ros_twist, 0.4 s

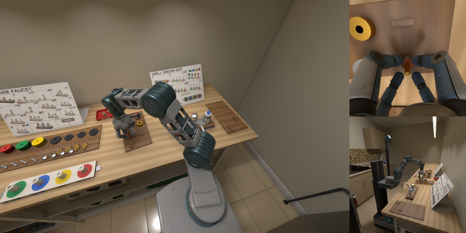R 523 304 54, 0 0 -100, -72 70 0, 32, tips 0 -25 157, 26 0 157, 0 25 157, -25 0 157. Base. Head -16 47. Camera 17 141 683, 65 -19 -73, -28 -96 0

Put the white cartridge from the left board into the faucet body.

twist: {linear: {x: 0.000, y: 0.000, z: -0.001}, angular: {x: 0.00, y: 0.00, z: 0.00}}
gripper: {position: 0.023}
thumb: {thumb_x: 0.000, thumb_y: 0.010, thumb_z: 0.000}
index: {index_x: -0.011, index_y: 0.000, index_z: -0.001}
middle: {middle_x: 0.000, middle_y: -0.014, middle_z: 0.002}
ring: {ring_x: 0.010, ring_y: 0.000, ring_z: 0.000}
cmd_vel: {linear: {x: 0.000, y: 0.000}, angular: {z: 0.000}}
head: {pan: 0.00, tilt: 0.00}
